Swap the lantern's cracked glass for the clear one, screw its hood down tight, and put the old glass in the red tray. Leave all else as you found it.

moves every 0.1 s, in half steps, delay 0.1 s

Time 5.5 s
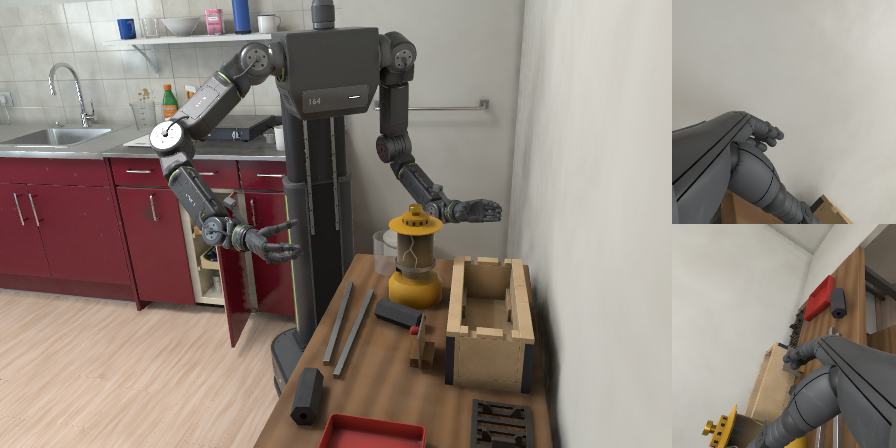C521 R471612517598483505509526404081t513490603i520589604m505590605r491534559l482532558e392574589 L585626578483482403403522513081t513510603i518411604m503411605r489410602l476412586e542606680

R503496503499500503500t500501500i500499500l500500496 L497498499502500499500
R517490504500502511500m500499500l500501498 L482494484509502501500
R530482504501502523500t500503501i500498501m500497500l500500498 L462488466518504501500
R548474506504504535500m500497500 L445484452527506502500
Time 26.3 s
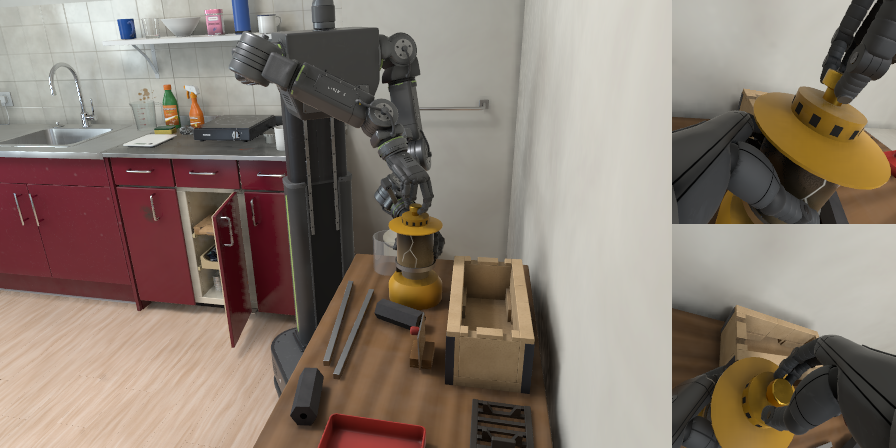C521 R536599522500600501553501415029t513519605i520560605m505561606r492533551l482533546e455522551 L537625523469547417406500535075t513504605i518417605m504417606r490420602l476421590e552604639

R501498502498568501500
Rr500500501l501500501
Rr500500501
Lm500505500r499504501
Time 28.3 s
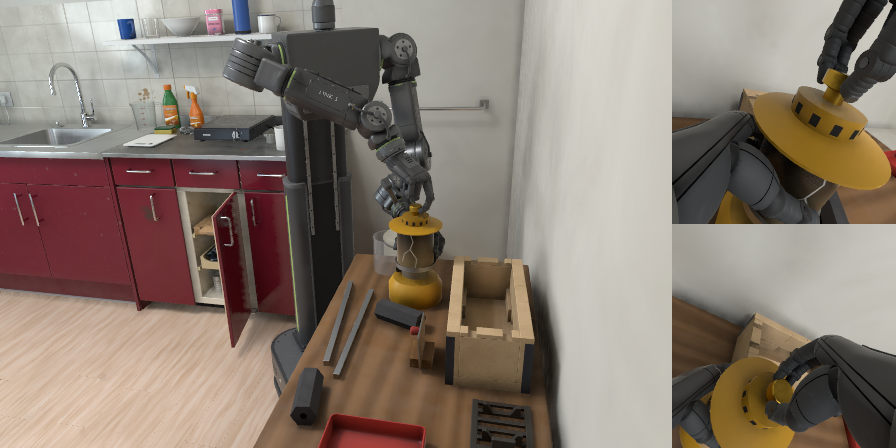C521 R536600522498600501583502444021t513525604i520557605m505559605r492534549l482534544e451525550 L537625523469547417406500535075t513504604i518417605m504417605r490419602l476421590e552604639

R501494497499400498500
R501496497499392498500e512584503
R499496498501386497500t500513496m499494498r499501499l500501499
R502496499501382497500
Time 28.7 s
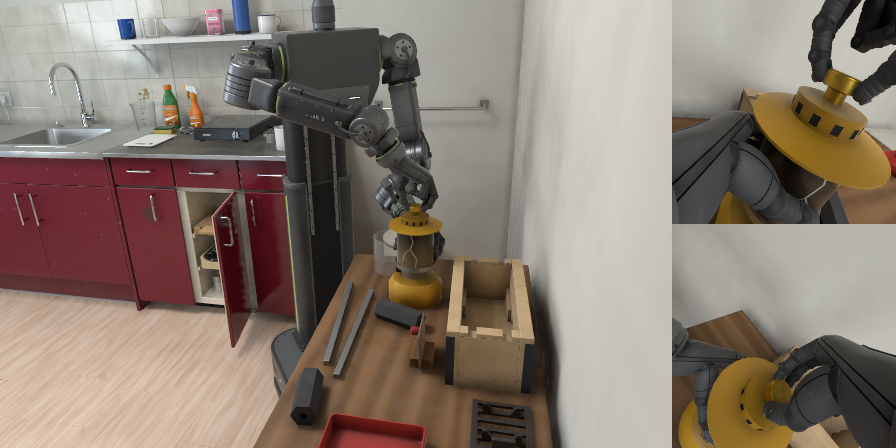C521 R536599521498600500600502504021t515523604i520557605m506557605r492535548l482535543e449535550 L537625523469547417406500535075t513504604i518417605m504417605r490419602l476421590e552605639

R503496501501390497500t498511497i499495499m500496499e619536529
R502496504501454497500t499504499i500498500m501499500l500499500
R501496506500532500500t499499500i500501500m501501500r501499501
R497498503498592501500t499499500m500502500l500499501e411468480
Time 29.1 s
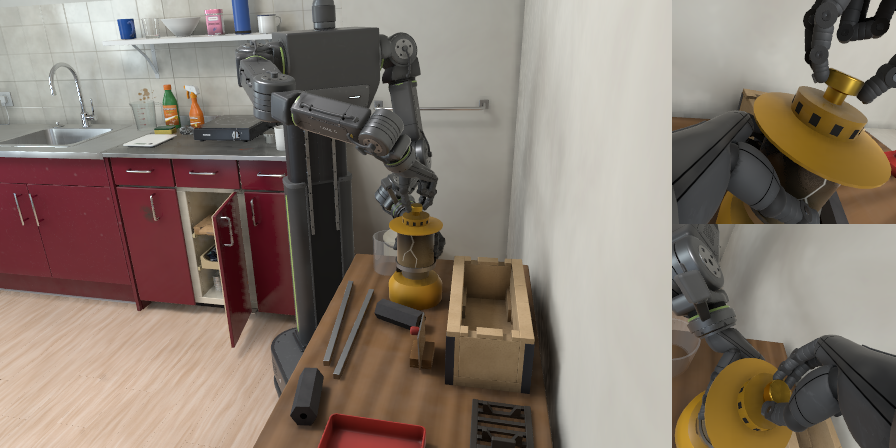C521 R537599521500600500587500550023t515522604i520557605m505557605r491536547l482535542e462543553 L537625522469547417406500535075t513504604i518417605m504417605r489420602l476421590e551604639

R498498505500616500500t500499500i500502500m500503500
R499498507501616497500i500502500e457402490 Le499500498
R501498508501606497500m500501500 Lr500504501
R499498507501594497500i500499500e523402508
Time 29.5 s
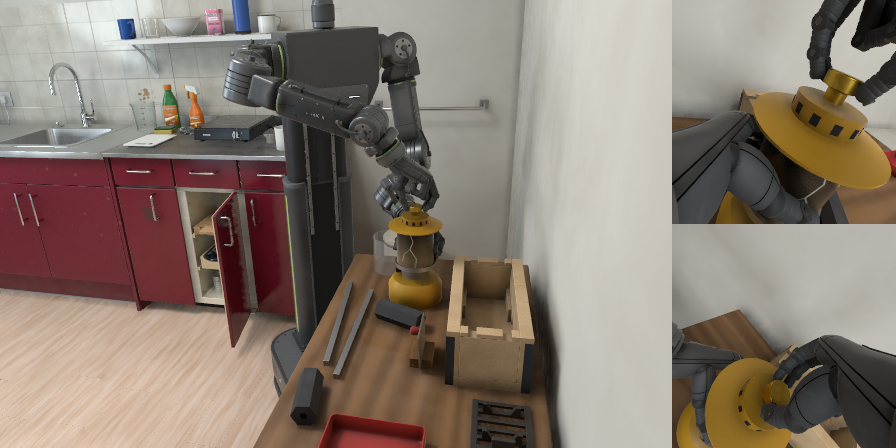C521 R536599521498600499599501485027t515520605i520559605m506560605r492535548l481534543e449533550 L537625523469547417406500535075t513504604i518417605m504417605r489419602l476421590e551604639

R499500507501594497500i500499500m500499500e520454507
R500500504501604497500t499499500r500500502l501500501
R503498501499618498500i500501500m500499500l500500502
R504496498497628499500l500500501e553530506
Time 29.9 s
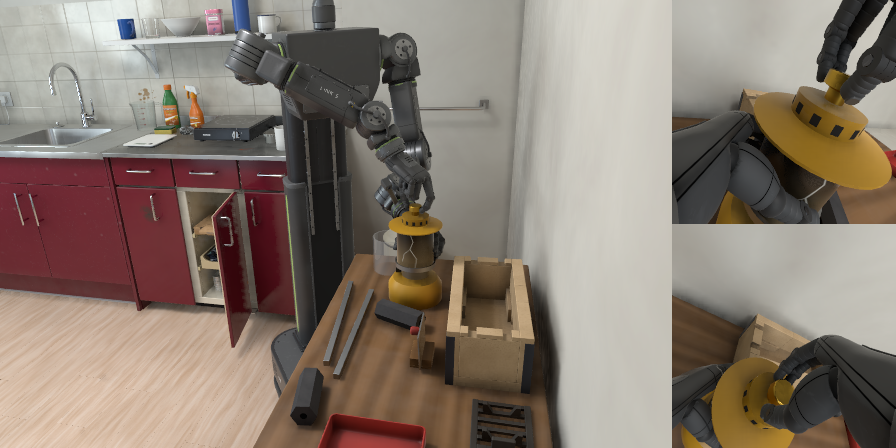C521 R536599522499600501572502431028t515520605i520559605m506561605r492534549l482534544e453521551 L537625523469547417406500535075t513504604i518417605m504417605r490420603l476421590e551604639

R504496500497634499500r500500501l500500501
R503498501497636499500m500498499e595528523
R501500502498638501500t498504500i500496500m499500500r499499506l501499505e619510538 Lr500503500
R499502503499638503500i500499500m500499500r499499505e633496556
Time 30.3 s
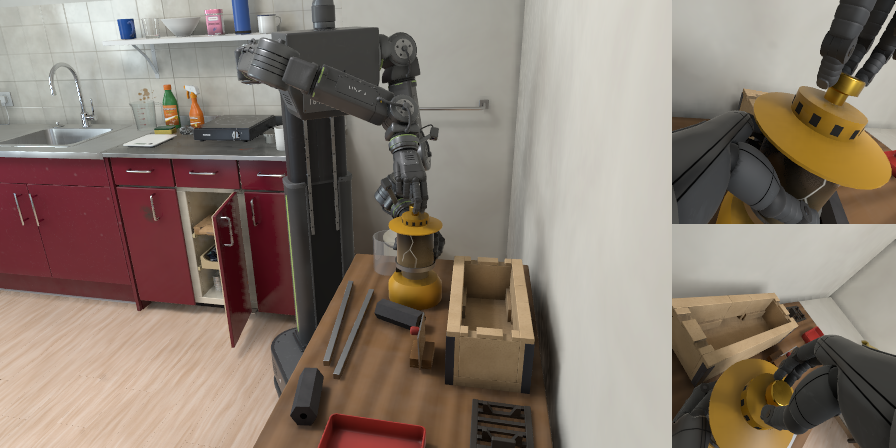C521 R537599521501600500500500400028t514519605i520560605m506560605r492534550l482534545e464525553 L537625523469547417406500535075t513504604i518417605m504417605r490420603l476421590e551604639

R502498504501610502500t499508498i499497499m500496499r499500502l500499502e624482562
R501496506501526502500t501511497i499495499m500494499r500500498l500500498e543480523
R500494504500440500500t502512496i499493498m500493498e454484478
R495496504500386500500t502511497i499492498m500491497r500500498e399494452
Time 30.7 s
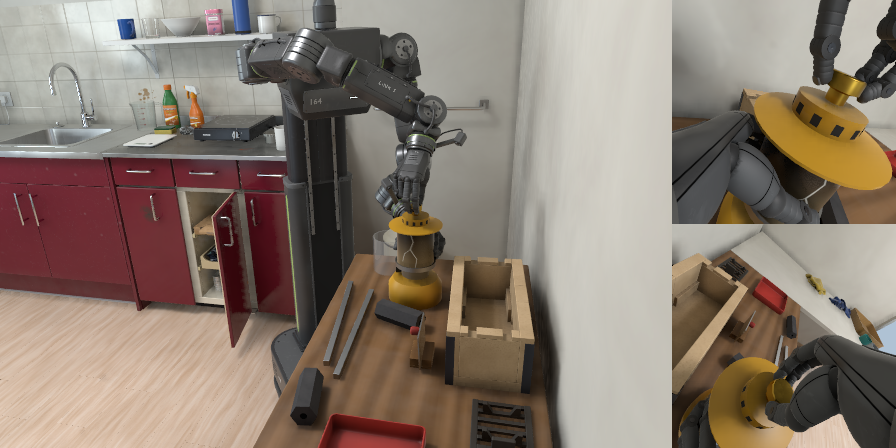C521 R537599521500600500455500411022t513525604i520559605m505560605r491534553l482533548e482523561 L538625523469547417407500536075t513504604i519417605m504417605r490420602l476421590e551604639

R497496503499370498500i499491498r500500498l501501498e376518449
R497496503499366498500t500511497r500500498
R499496503500366500500r500500498l500500498
R499496503500370500500r500500498l500500498
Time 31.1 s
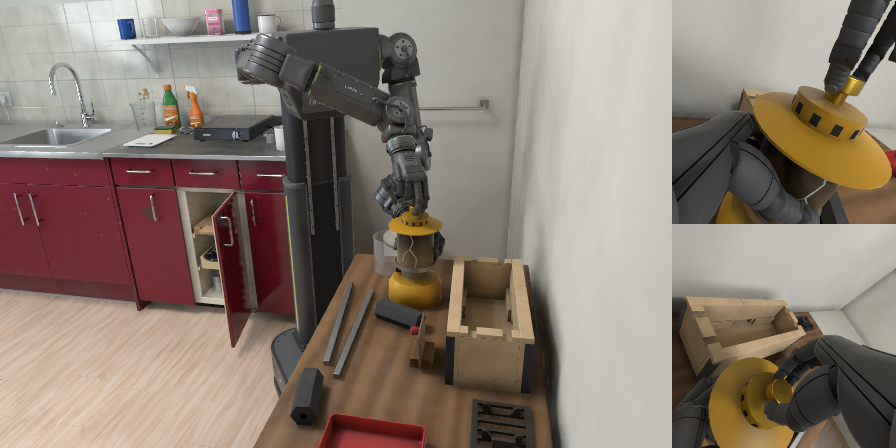C521 R536599521500600500533500405021t513524604i520557605m505558605r492534551l482534545e463523552 L537625523469547417406500535075t513504604i518417605m504417605r490420602l476421590e552604639

R499496503502376499500
R498496501501386497500
R500496500501396497500i499493499r500501499l500501499
R502496499499400498500e488562497
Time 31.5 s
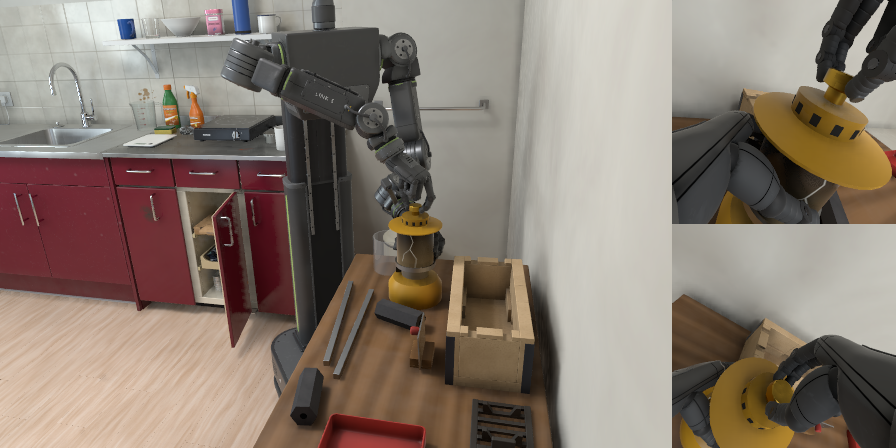C521 R536599522498600500589502454021t512524604i520557605m505559605r492534549l482534544e450525550 L537625523469547417406500535075t513504604i518417605m504417605r490420602l476421590e552604639

R501496497499396498500
R501496497501388497500
R500496500501380497500t500513496i499494498r500501499
R501496502501380497500t499512496i499495498m500495498
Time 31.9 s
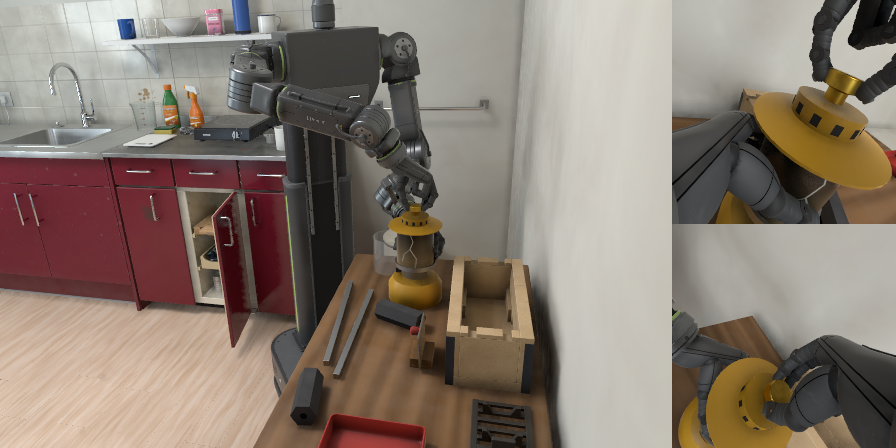C521 R536599521498600500599502517021t515523604i520557606m505557605r492534548l482535543e450537550 L537625523469547417406500535075t513504604i518417605m504417605r490420602l476421590e551604639

R502496504501436497500t499505498i500497499m500498499
R502496506500518500500t499499500i500499500m500501500r500499501e481492497
R499496507500562500500t499499500i500501500
R496496506501550497500t499500500i500502500m500503500
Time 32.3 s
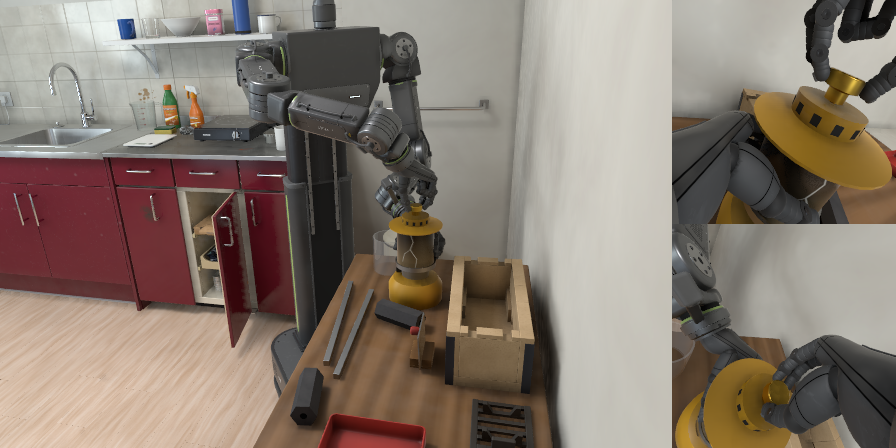C521 R537599521499600499591501541024t515521604i520557605m506557604r492534548l482535543e460543552 L537625523469547417406500535075t513504604i518417605m504417605r490420602l476421590e551604639

R498498505501522497500t500499500i500503500m500503500
hold
Rm500499500
Rm500499500
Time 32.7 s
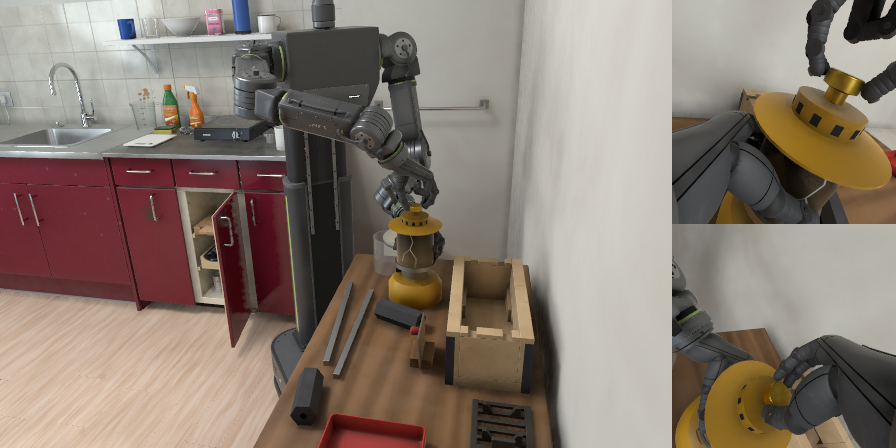C521 R536599521501600500597499526028t514520604i520560605m506560605r492534548l482535543e453541551 L537625523469547417406500535075t513504604i518417605m504417605r490419602l476421590e551604639

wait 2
R496500502t500499500i500501500r500500501l500500501 L497504503
Rt499499500r500500502 L495504504
R494502502m500501501r500501504l500498504
R495502504r500500504l500499503
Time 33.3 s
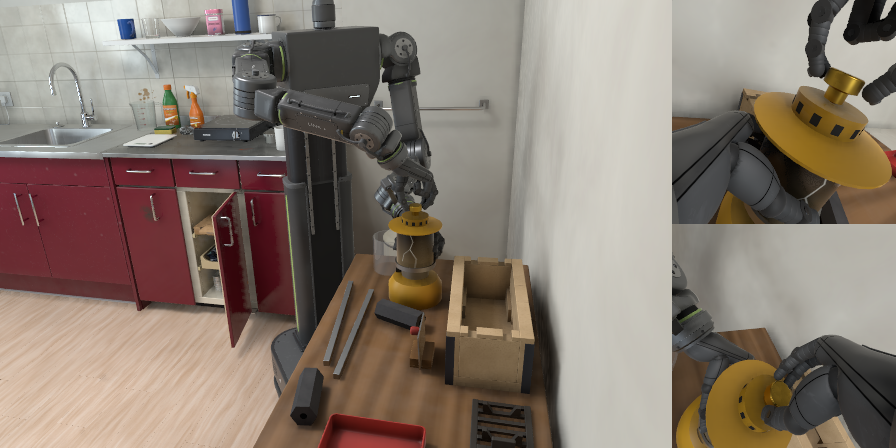C521 R536599521500600500597500526028t514519604i520561605m506559604r492534549l482535544e452541551 L537625523469547417406500535075t513504604i519417605m504417605r490419602l476421590e551604639

Ri500499500r500500502l501498503 Li498508501r501504501
Rr500500502l501499502
Rl501499502
Rr500500502
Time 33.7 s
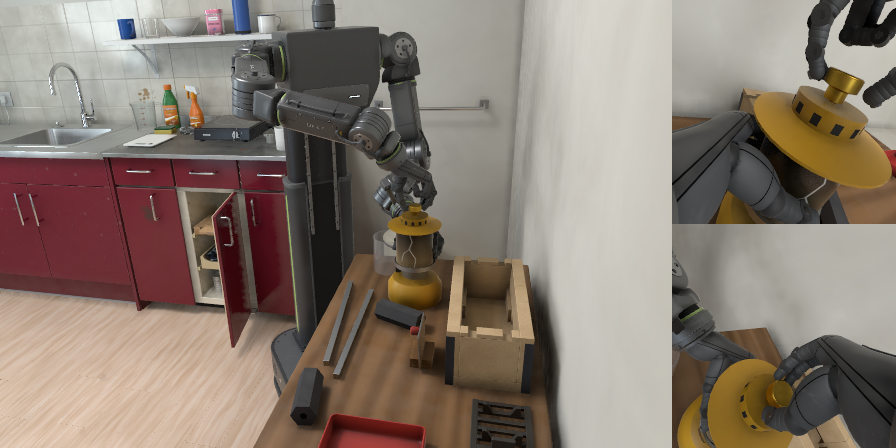C521 R535599521500600500597500526029t513519604i520560605m506560605r492534554l483532548e452541551 L537625523469547417406500535075t514504604i518417605m504417605r491419603l476421590e551604639

Rl500500501
R498498501500508500500 L498502501
R500498500499544503500l500501501e481466495
R503498501499586503500 Le501504497
R503498503500602500500e492396497
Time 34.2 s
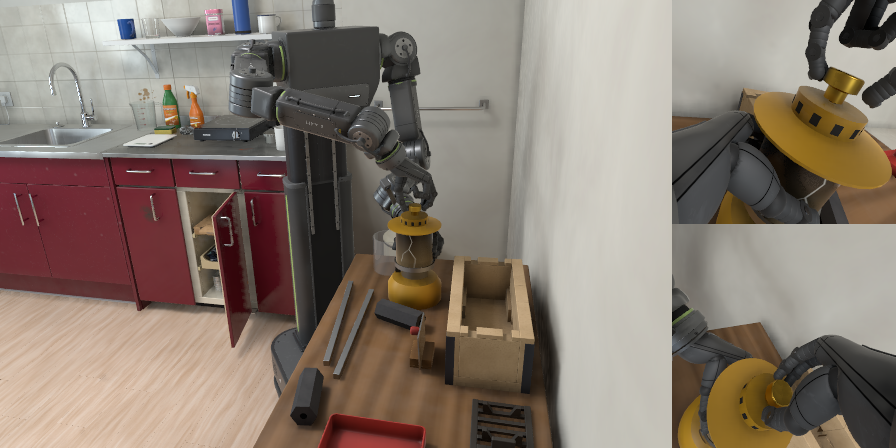C521 R536599521499600500599501511029t513519604i520560605m506560605r492534555l482533550e450539550 L537625523469547417406500535075t513504604i518417605m504417605r491419603l476421590e551604639

R501498506501596497500
R498498505501588497500e527420508
R498500505502596499500e519472505
R502500504499610498500 Lt497484502m499506501r500503500
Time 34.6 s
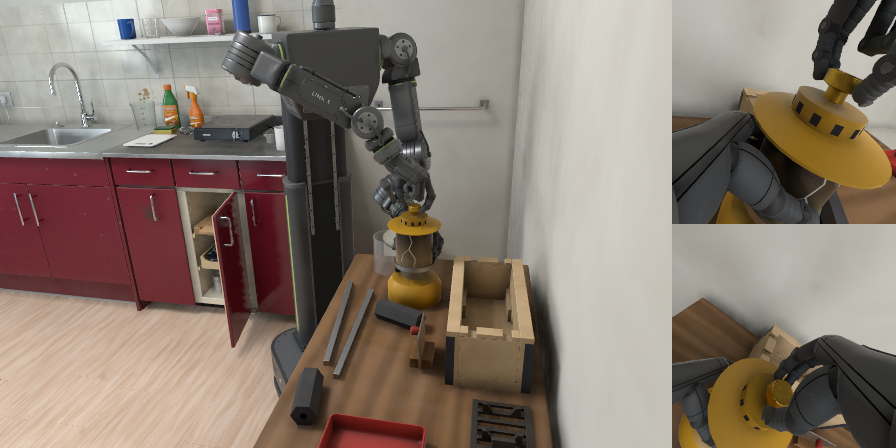C521 R536599522499600500589501454029t513519604i520560605m506561606r492534555l482533550e451521551 L537625523469547417406500535075t513504604i518417605m504417605r491419603l476421590e551604639

R502498499498626496500
R504496498497634497500e560536507
R504496500497636499500e581534515
R501500502498636501500i500499500m500498499e608520528
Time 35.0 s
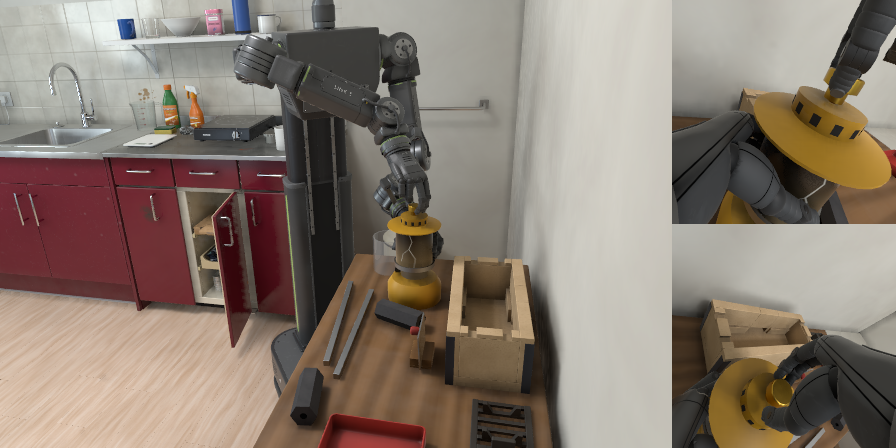C521 R536599521500600501532500405029t513519604i520560605m506561606r492534555l482533550e457523551 L537625523469547417406500535075t513504605i518417605m504417606r491419602l476421590e551604639

R501500502499636503500t500502500i500497500m500497500e621502544
R500500504502636504500t500505499m500497499e643486565
R501498506501580502500t500510498i499495499m500495499r500500498l500500498
R502494506498490501500t501514496i499493498m499493497e504482505
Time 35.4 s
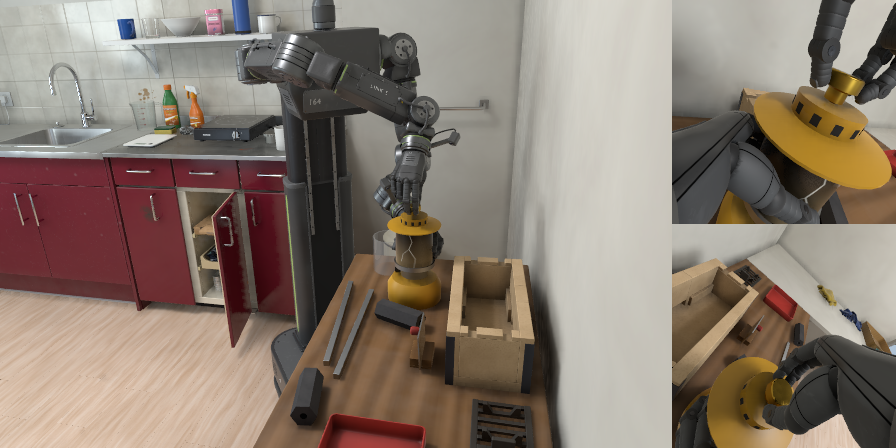C521 R536600521500600501453500411024t513522604i520558605m506559605r492534555l482533550e477525558 L537625523469547417406500535075t513504605i518417605m504417606r491419602l476421590e551604639

R497496503500414500500t501512497r500500498l500500498e429488465
R495496504502376499500i499492498m500491497r500500498l501500498e387502450
R495496504502366499500r500500498e371518453
R497496503499364498500t500511497r500500498l500500498
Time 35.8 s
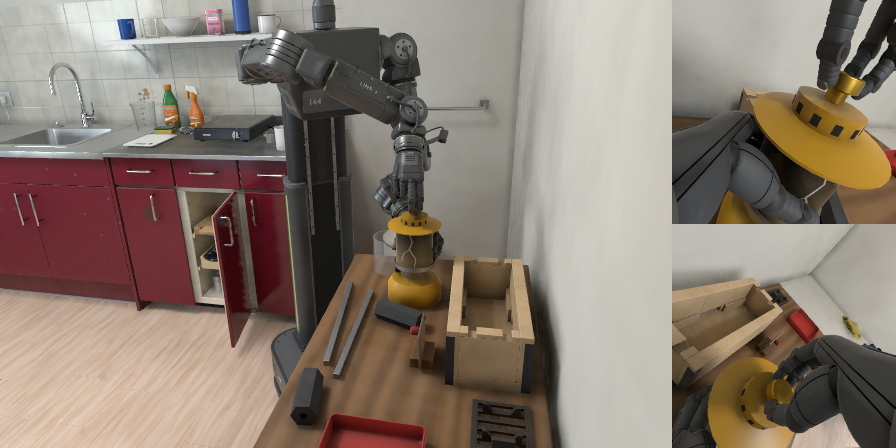C521 R536599521499600500500500400021t514524604i520557605m505558605r492534552l483533547e471522555 L537625523469547417406500535075t513504605i518417605m504417606r491419602l476421590e551604639

R497496503499368498500r499500498l500500498 Lr499504501
R497496503502372499500r499500498
R497496503502380499500
R500496500501392497500r500501498l500501498
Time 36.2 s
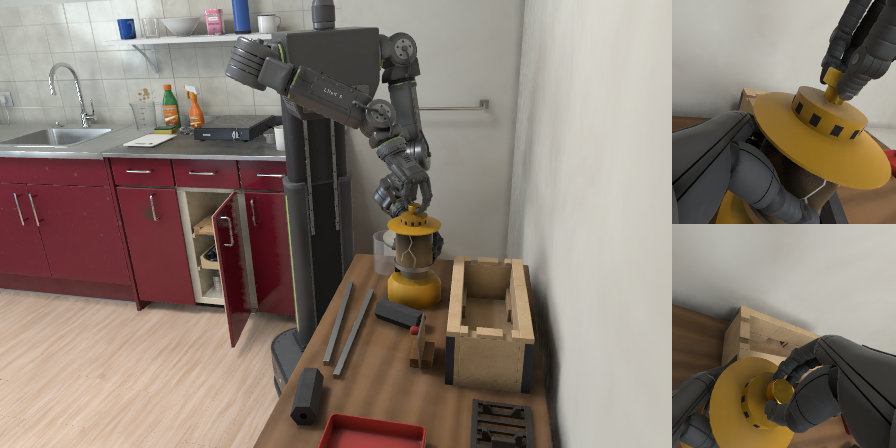C521 R536599522498600501572502431021t513524604i520557605m505558605r491534550l482533545e453524550 L537625523469547417406500535075t513504605i518417605m504417606r490419603l476421590e551604639

R500496500498402496500e474550496
R501496497498402496500e490568498 Li500508501m500505500r500502500
R501496497501394497500
R501496497501386497500t500512497r500501499l500501499
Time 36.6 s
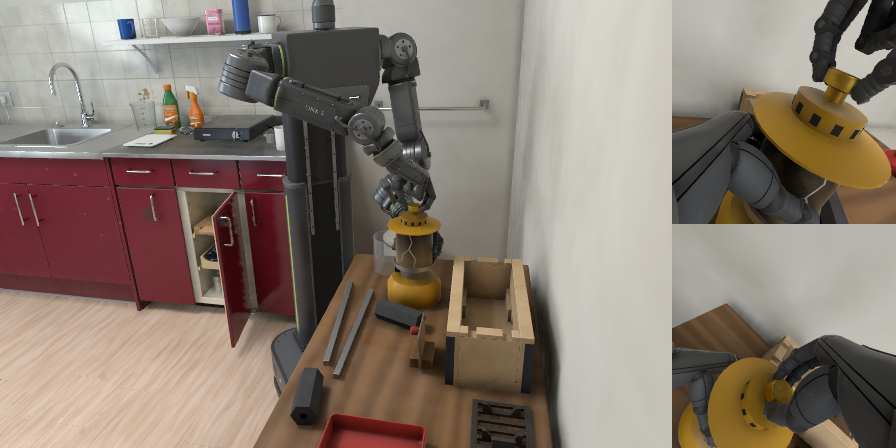C521 R535599521498600499600502495021t514523604i520557605m505557605r492535548l482534543e448534550 L537625523469547417406500535075t513504605i518417605m504417606r490419602l476421590e551604639

R502496499501380497500
R501496502501390497500t498509498i499495499m500495499
R502496504501460497500t499503499i500498499m500498499e545512509 Li499508502r500504501
R500498504502542499500t499500500i500501500m500501500r500499501l500499501
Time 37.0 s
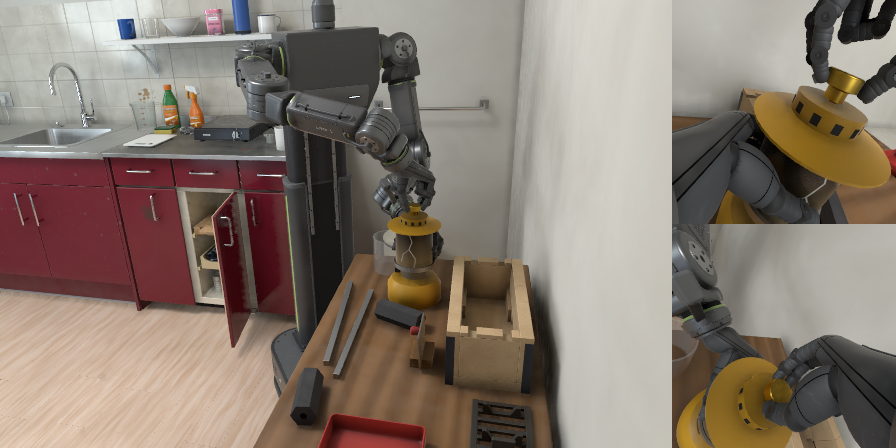C521 R536599521500600499585500552022t515522604i520557605m505557605r492536547l482535543e461543553 L537625523469547417406500535075t513504605i518416605m504417605r490419602l476421590e551604639

R497498503501600502500t499499500m500502500e411458481
R496498506500622500500t500499499i500502500m500503500 Lt497484501r499502500
R499498507501616497500t501499500e466396493 Le498498496
R501498508500602496500i500501500
